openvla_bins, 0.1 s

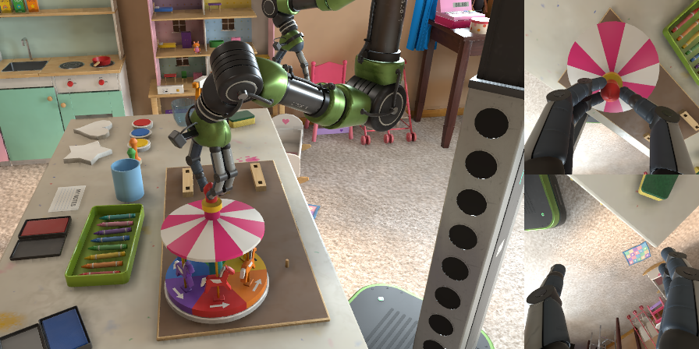R 99 -353 1688, -1 86 51, -76 -33 55, 126, tips 0 -75 146, 12 74 147, -12 74 147. L -96 23 887, -2 91 41, -71 -30 63, 16, tips 0 17 144, 12 -15 146, -12 -16 146. Base. Camera 707, 0 -87 -50

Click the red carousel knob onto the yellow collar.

128 128 128 128 128 128 255 128 128 128 128 128 128 128 128 128 128 130 129 128 128 128 1 128 128 128 128 128 128 128 128 128 128 128 128
